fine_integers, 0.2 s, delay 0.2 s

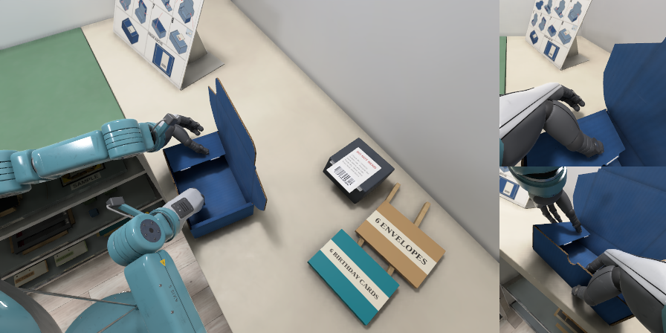R 472 -3 17, 8 32 -94, 99 -17 2, 0, tips 17 38 124, 21 50 124, 3 46 121. L 621 87 61, 50 -52 -70, -52 -82 24, 75, tips 15 -1 124, 21 -91 125, 4 -91 125. Base. Camera 371 -274 644, 40 31 -86, 64 -76 2
47244,-254,1668,-22265,-18851,-3979,0,1749,3771,12353,2073,5047,12386,301,4608,12096,62097,8708,6098,24911,-5881,9120,7491,1524,-130,12446,2106,-9107,12538,415,-9134,12540,0,0,0

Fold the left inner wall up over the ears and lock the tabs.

46565,-191,562,-23086,-15993,-5982,59,1955,6962,10751,1917,3164,11372,444,4037,11887,62101,8250,5803,25008,-5924,9370,2052,1758,-4113,11849,2004,-6359,12266,417,-7438,12345,-2,1,0
